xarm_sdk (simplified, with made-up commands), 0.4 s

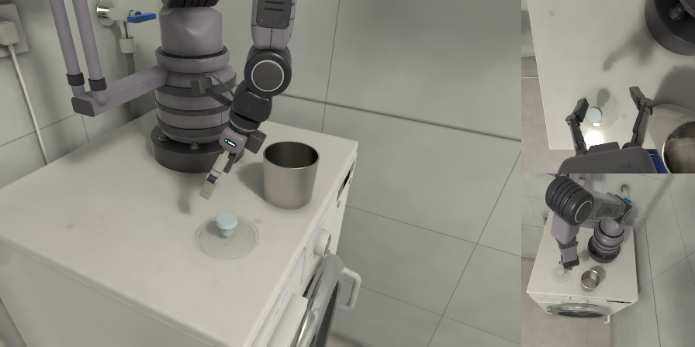R 164 -189 932, -37 -7 -93, -15 99 -1, 68. Camera 422 -594 1248, -35 77 -54, 90 43 3
arm.set_servo_cartesian([163.8, -188.7, 931.9, -179.2, -22.3, -171.9])
arm.set_gripper_position(630)

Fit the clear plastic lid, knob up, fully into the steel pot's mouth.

arm.set_servo_cartesian([171.4, -193.8, 931.9, -179.8, -22.3, -169.1])
